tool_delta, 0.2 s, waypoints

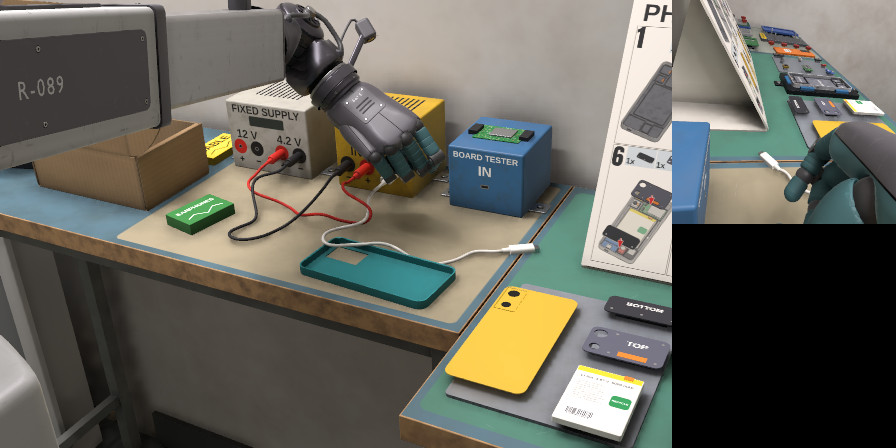R 75 434 954, 44 88 17, 50 -8 -86, 5, tips 17 31 104, 18 65 105, 6 36 86, -8 31 78, -18 32 70. Base. Camera 505, -4 46 89, 100 8 0

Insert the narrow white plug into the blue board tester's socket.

R510538509494503516499t499500501i500500500m500500500r500500499l500500501 B500500500
